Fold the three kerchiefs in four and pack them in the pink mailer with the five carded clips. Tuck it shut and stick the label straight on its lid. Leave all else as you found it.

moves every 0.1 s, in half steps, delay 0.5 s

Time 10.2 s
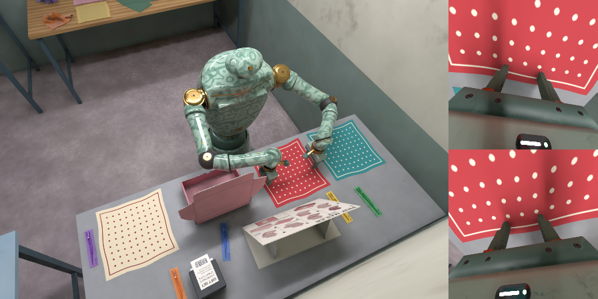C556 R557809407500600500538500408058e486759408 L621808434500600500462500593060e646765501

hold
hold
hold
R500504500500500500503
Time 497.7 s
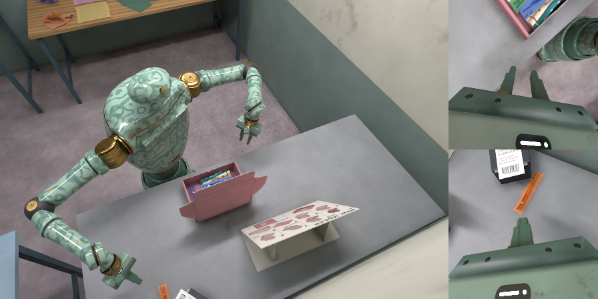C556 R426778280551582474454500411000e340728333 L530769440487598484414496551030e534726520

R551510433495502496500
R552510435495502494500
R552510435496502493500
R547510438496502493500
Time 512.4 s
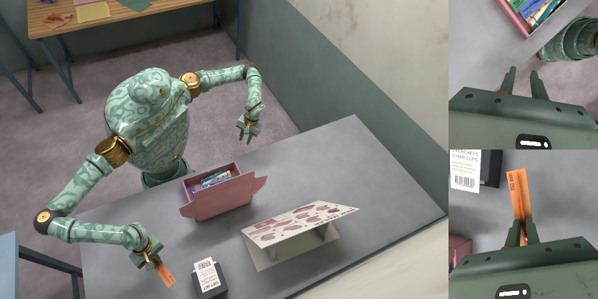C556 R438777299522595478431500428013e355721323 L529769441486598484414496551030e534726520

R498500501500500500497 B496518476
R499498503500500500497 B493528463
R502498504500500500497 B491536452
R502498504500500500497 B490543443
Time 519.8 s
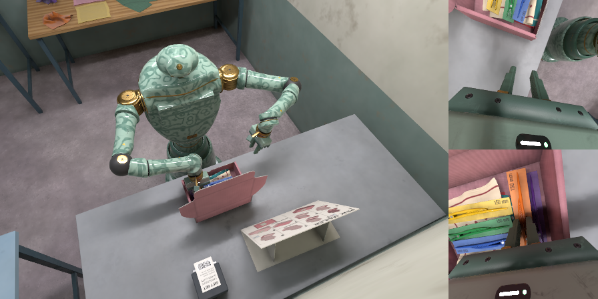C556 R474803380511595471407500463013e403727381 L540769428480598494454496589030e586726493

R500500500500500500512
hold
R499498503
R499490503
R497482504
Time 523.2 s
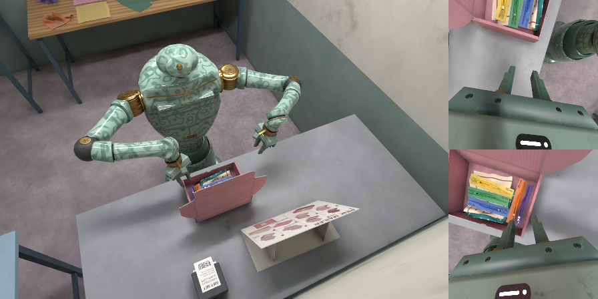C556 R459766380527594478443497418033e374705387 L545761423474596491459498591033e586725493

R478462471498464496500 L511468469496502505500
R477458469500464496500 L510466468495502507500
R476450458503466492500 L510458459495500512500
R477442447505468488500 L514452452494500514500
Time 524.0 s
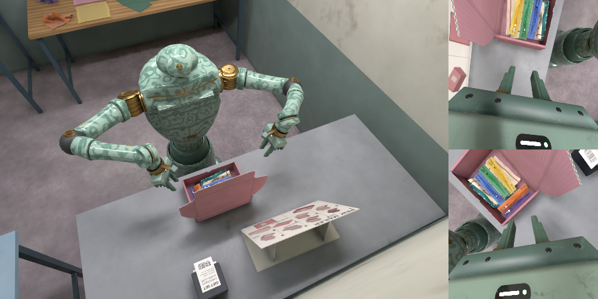C556 R450750369539592493492496400033e360704393 L550748410465593486463500593033e584721484

R515488445503474489500 L512490444495500512500
R521502449502478490500 L506502443496498509500
R528514454500480491500 L502514443496498509500
R531520459501482493500 L497518445495498507500
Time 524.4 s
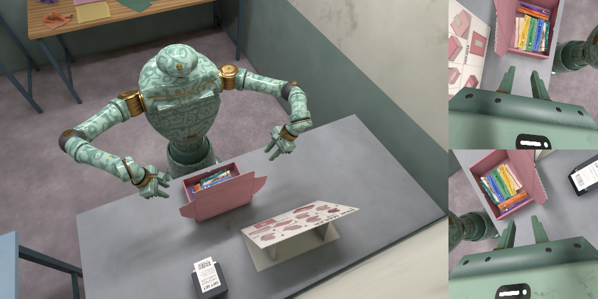C556 R446738355548587508516501401033e363703392 L553738398455587482463500593033e580718474

R521516476500490496500 L498514465
hold
L498500501500500500500
hold
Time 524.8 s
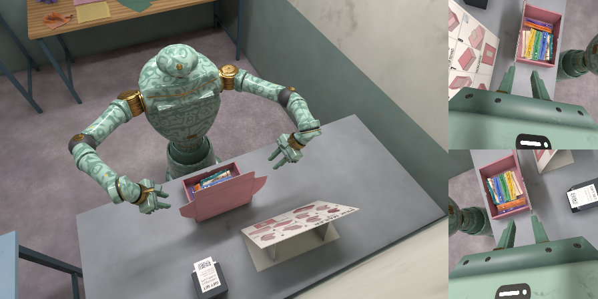C556 R450738344553583519533501405033e374704387 L554738386448583480463499593033e575718464

L500502500
hold
hold
R498498501
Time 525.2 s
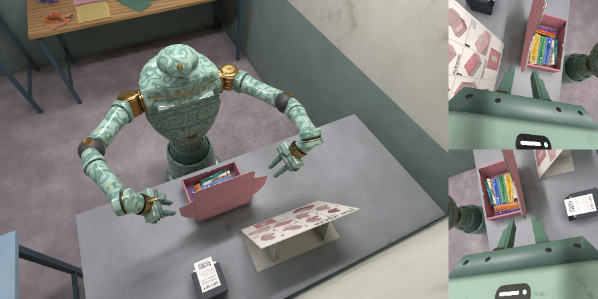C556 R453740341553582521537500407033e380706385 L554739382447582478463500593033e573719461

hold
hold
hold
R510512506 L491512500
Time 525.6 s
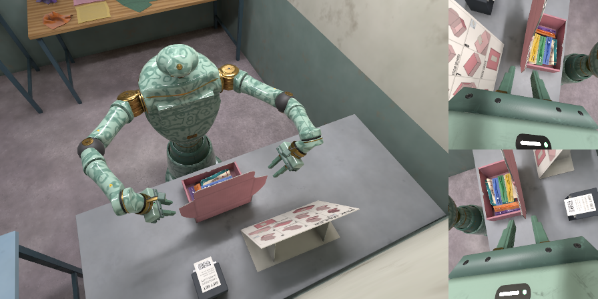C556 R453740341553582521537500407033e379706385 L554740382447582479463500593033e573719460

R520526512 L481528498
R525534514 L478534496
R523532510500500500497 L479532495500500500497
R522530511 L480530497
R519528510 L480530497500500500497
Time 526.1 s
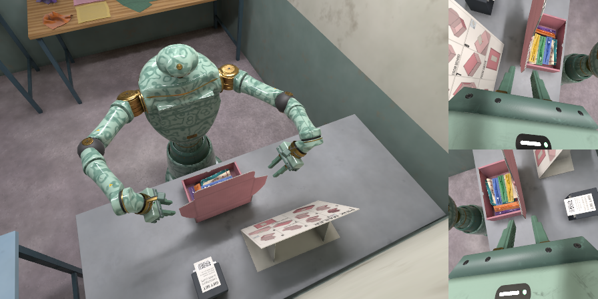C556 R453740341553582521537500407033e379706385 L554740382447582479463500593033e573719460

R518528509500500500497 L482526496
R518526509500500500497 L481526494500500500497
R515524508500500500497 L483524493
R513522507 L486522494
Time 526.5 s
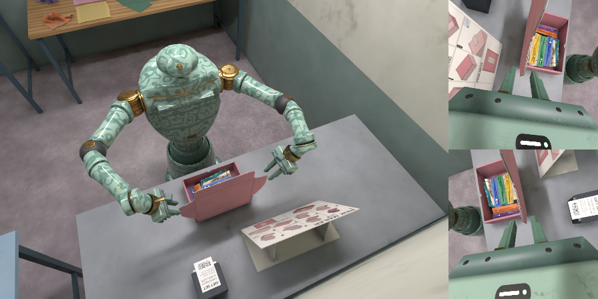C556 R458747344553582521537500407030e380709384 L549748381447582479463500593030e573725461

R509514504 L491512496
L496504500
hold
hold
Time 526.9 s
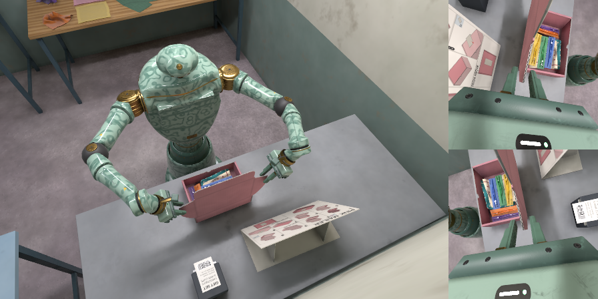C556 R462752345553582521537500407024e381712383 L546753380447582479463500593024e573727461

R498498501499500498497 L500498500500500500496
R498500501499500498497
R500500500500500500497 L500500500500500500496
R500500500500500500497 L501500502
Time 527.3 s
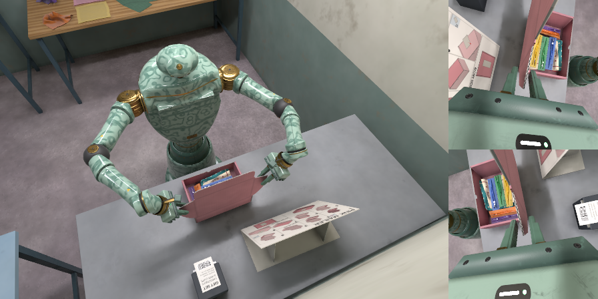C556 R463755346553582521537500407024e382713383 L544755379447582479463500593024e572729460

R500498500500500500497
R498498501500500500497
R498498501500500500496 L498498501500498500497
R499500503500508500500e492492502 L498500501500492500500
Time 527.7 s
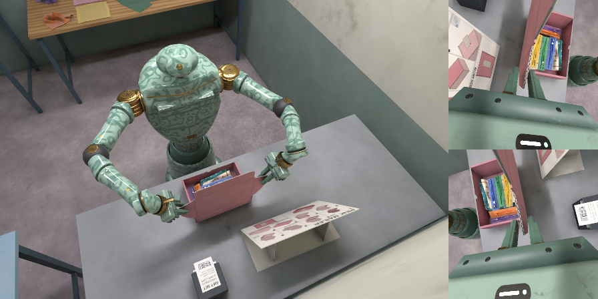C556 R463755346553582521537500407020e382713383 L544755379447582479463500593016e572729460

R499500503500518500500 L497500504500484500500
R497498506500522500500 L497498508500478500500
R497498511500524500500 L496498509500476500500
R498498510500524500500 L496500509500476500500
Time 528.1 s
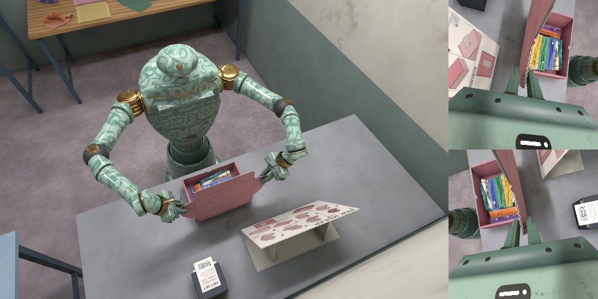C556 R463755346553582521537500407013e381713383 L544755379447582479462500593013e572729460

R497498508500524500500 L496500509500476500500
R499498507500524500500 L495500507498476501500
R498500510500524500500 L495500507500476500500
R500500509500524500500 L495500507500476500500
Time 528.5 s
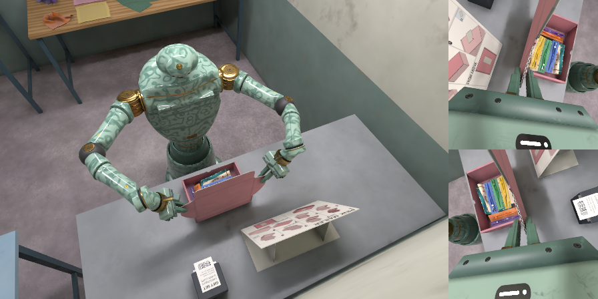C556 R463755347556582513523500403013e376712384 L543755380450582471450500586013e575730465

R499500507500524500500 L494498505500476500500
R500500509500524500500 L494500505500476500500
R500500509500524500500 L492500506500476500500
R500498509499524498500 L492500506500476500500
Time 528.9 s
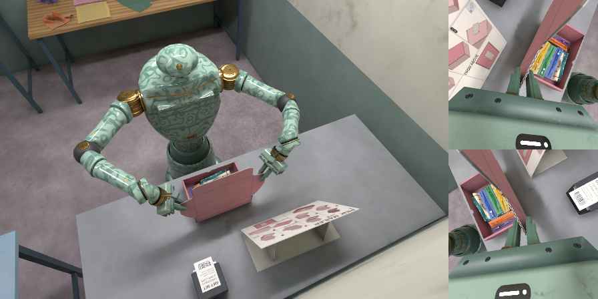C556 R463755349557582503506500400013e372712386 L543755382456582463435500576013e578730470

R502498508499524498500 L493498504500476500500
R505498509500524500500 L493498504501476502500
R505498509500524500500 L491500505501476502500
R505498509500526500500 L491500505500476500500e504486507
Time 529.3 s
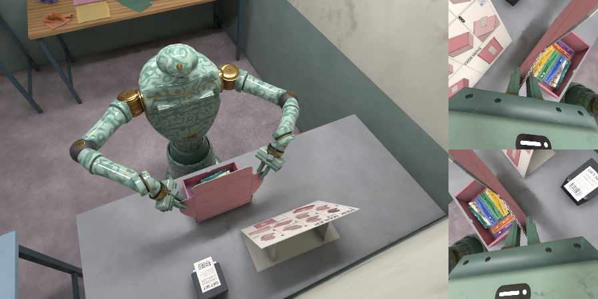C556 R462755350557582495490500400014e369711387 L542755383463582456424500565014e580730473

R505498509500524500500 L490498503499476498500
R503498505500514500500 L492498502500484500500
hold
hold
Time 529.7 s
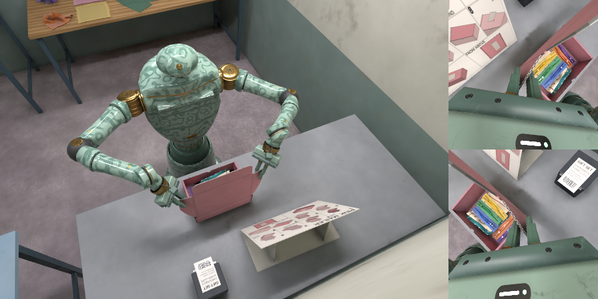C556 R463755352555582485473500404014e367710388 L540755384470582451414500551014e581729476

R503498501498506501497 L498500501500494500496
R503498505498512501497 L496500502500488500500
R503498505500520500497 L496500502499482498497
R503498505500524500497 L494500501499478498500
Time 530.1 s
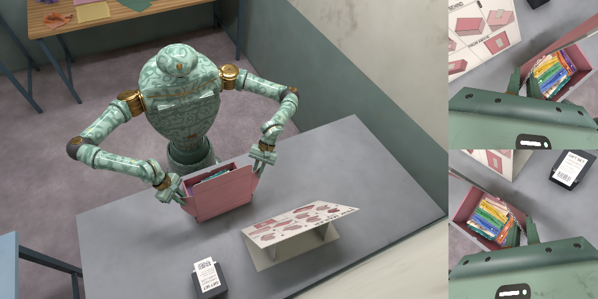C556 R463755353553582478461501408014e367709388 L539755384477582447408500539014e581727477

R503498505500526500500 L492500502500474500500
R504498507498526501497 L493500504500474500500
R504498507498526501500e517480498 L492500502500474500500
R503498505500528500503 L495500503501474497500
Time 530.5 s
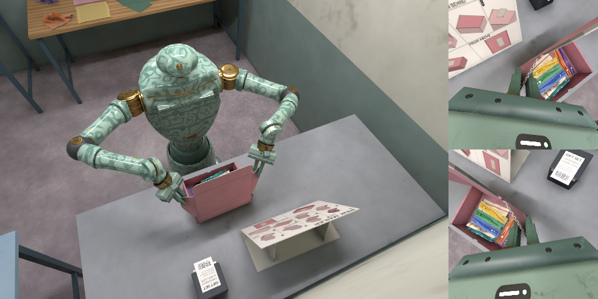C556 R464755354551582475456500410011e367708388 L539755384480582446406499534007e581727477

R503498505500522500500 L495500503501480497500
hold
hold
hold
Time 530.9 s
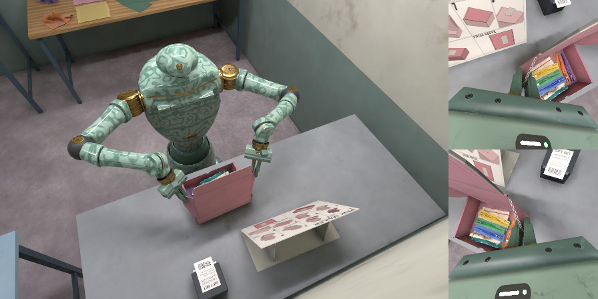C556 R465755355546582466441500419005e369707388 L537755385490582443401499517007e581725475

hold
hold
R502500504500510500497 L496500502500490500500
R505500506500520500500 L494500501500480500500
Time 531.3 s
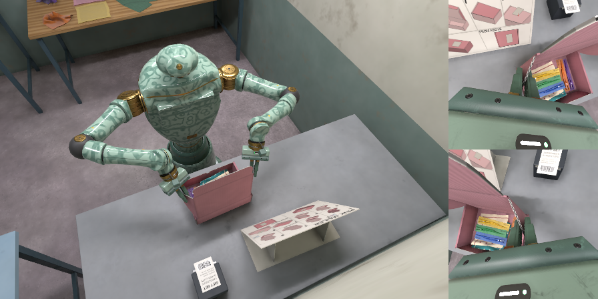C556 R465755356542582461432500427007e372704388 L536755385497582442400500506007e580724473

R507500505498524501500 L494500501500474500500
R507498505499524498505 L494498501500474500500
L496498500
hold
R501500502500500500500
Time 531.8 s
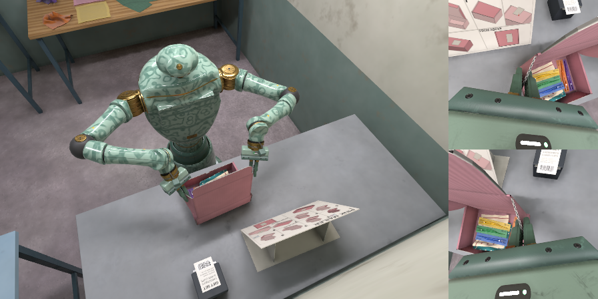C556 R466755356540582459429500430004e372704387 L535755385499582442400500502007e580724473

hold
hold
hold
hold
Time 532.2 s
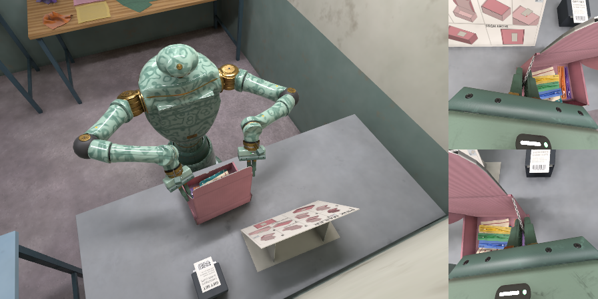C556 R467755357535582454420500440007e377702387 L535755385506582443401500489006e578722470

hold
hold
hold
hold
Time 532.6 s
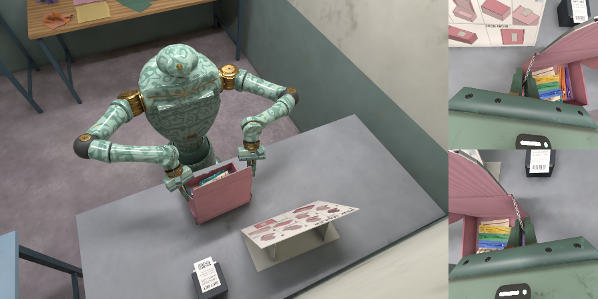C556 R467755357535582454420500439007e377702387 L535755385506582443401500489006e578722470

hold
hold
hold
hold
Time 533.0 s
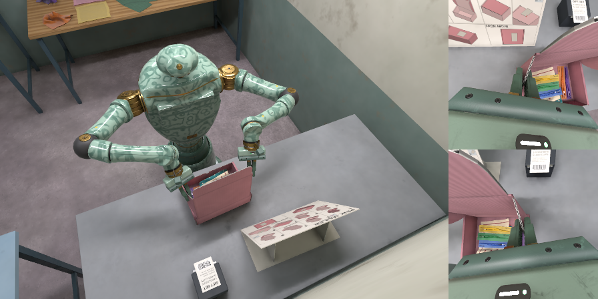C556 R467755357535582454420500439007e377702387 L534755385506582443401500489006e578722470

R501500502500502500507 L498500501500498500508
R505500504500510500500 L493500499500490500500
R509498509500518500500 L487500497502482499500
R511498508500522500500 L485500497502478499500
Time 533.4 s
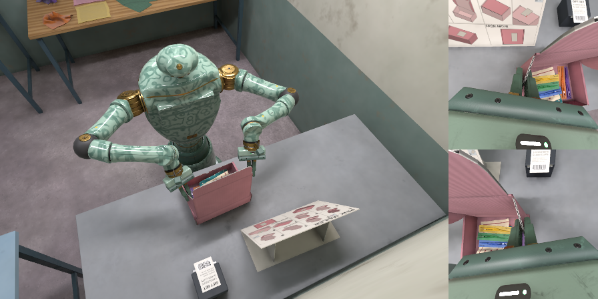C556 R467755357535582454420500439007e377702387 L534755385506582443401500489006e578722470

R512500505500522500500 L487500497500476500500
R512500505499524498500 L487500497500476500500
R509500504499524498500 L489500497500476500500
R509500504500524500500 L491500496500476500500
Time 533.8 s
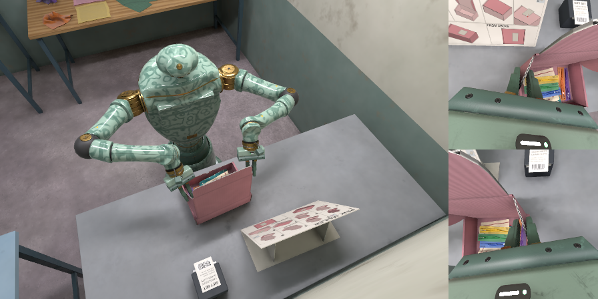C556 R468755358532582452417500445014e379701386 L533755385510582443402500483015e577721467

R509500504500524500500 L491500496502476499500
R511500503500524500500 L491500496502476499500
R511500503500522500500 L490500494500476500500
R513500503500522500500 L490500494500476500500
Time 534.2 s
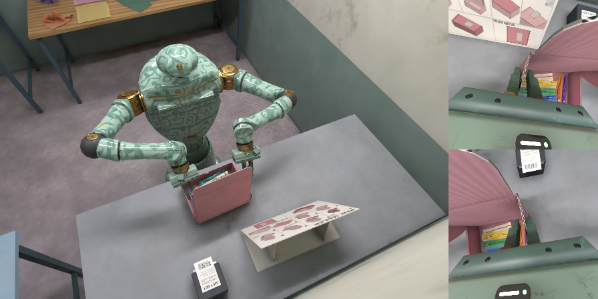C556 R469755358525582448410500457014e384700386 L531755384518582445405500469015e575718463

R513500503500522500503 L489500492500478500500
R513500503500520500500 L487500493500480500500
R513500503500514500500 L487500493500486500503
R514498502499508498500 L485500492500492500500
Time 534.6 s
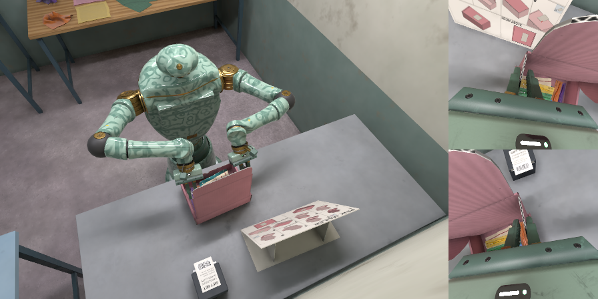C556 R471755359514582444403500475014e393697385 L530755383528582450413500451015e569714457

R515498503499504498500 L486498491500496500500
hold
hold
L496500500
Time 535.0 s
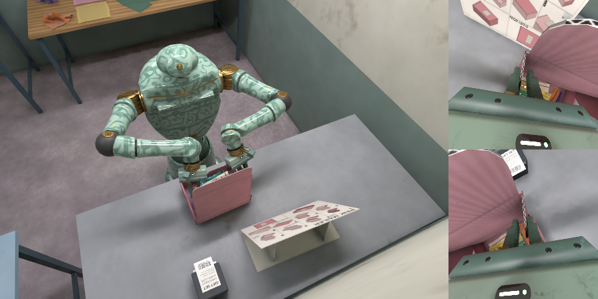C556 R473755359505582443401499490018e401696386 L528755382535582455421500439019e565710452

hold
hold
hold
R495500498502500499510
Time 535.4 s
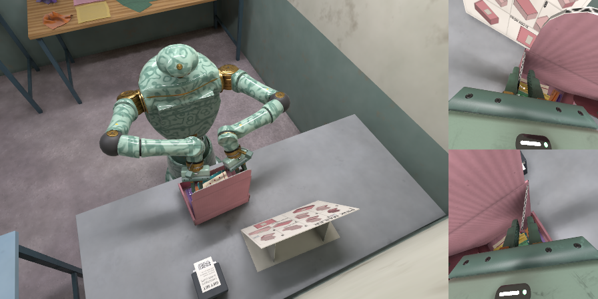C556 R475755359504582442400500492018e403696386 L527755380536582456422500437019e563709450

R487500497502500499520
R485500497
R487498500500500500503
R493496504
R496492509
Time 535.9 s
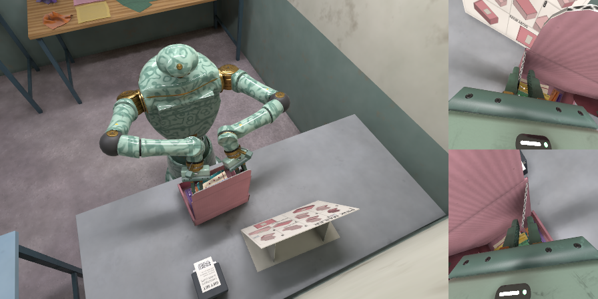C556 R475755359505582442400500492018e403696386 L527755380536582456422500437019e563709450

R496482513
R494474519
R494466523500500500503
R494458528500500500504
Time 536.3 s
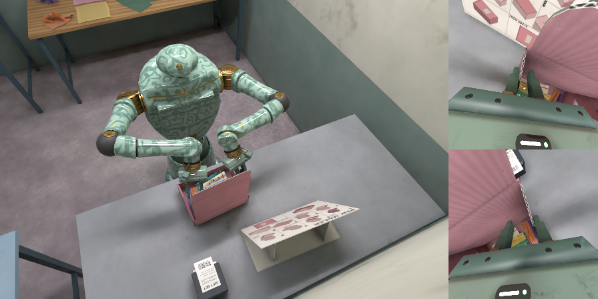C556 R472755359505582443400500492041e400696386 L527755380536582455422500437018e563709450

R494450532
R495450534
R496468522
hold
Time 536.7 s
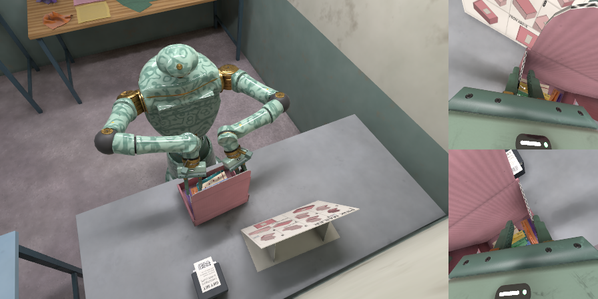C556 R471750363505582443400500492044e399693387 L527755380536582455422500437018e563710450

hold
R499500498
hold
hold
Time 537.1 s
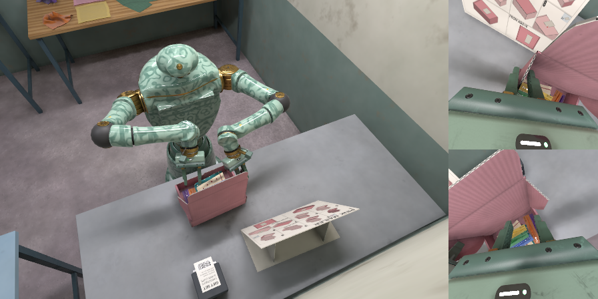C556 R471741369505582443400501492045e398688389 L527755380536582455422500437018e563710450

L505500504500500500509
L511500508500500500520
L512500510
L509498509
L503496510
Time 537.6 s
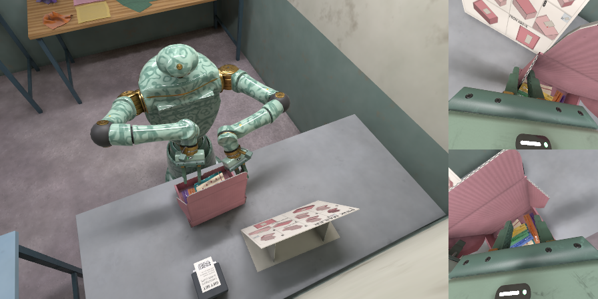C556 R471741369505582443400500492045e398687390 L527755380536582455422500437018e563710450

L498492510
L496484513
L492474520
L490464523
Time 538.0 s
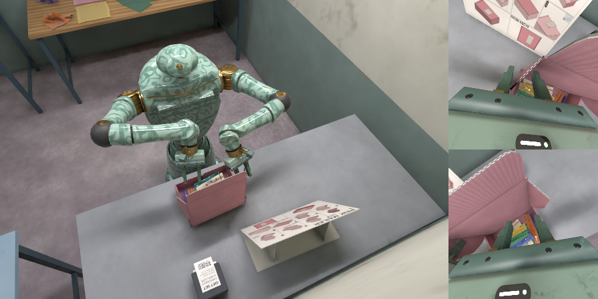C556 R471741369505582443400500492045e398687390 L528755382536582455422500438038e564710452

L486458525
L482450527
L480450526
L487466518
